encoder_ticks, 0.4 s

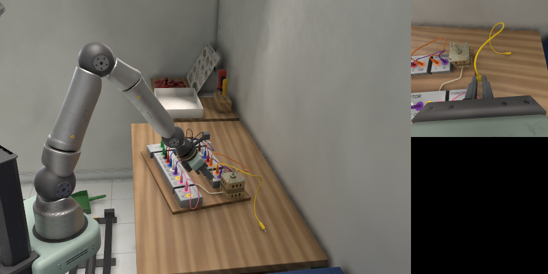R joints 9 18 -14 128 22 -5 -12, 521 -213 1029, 54 -32 -78, -51 -86 0, 10. Torso joints 579. Base. Camera -536 -977 1805, 72 54 -43, 62 -79 5
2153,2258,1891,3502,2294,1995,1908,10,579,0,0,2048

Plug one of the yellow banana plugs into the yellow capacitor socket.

2046,2297,1910,3596,2397,1858,1918,0,579,0,0,2048
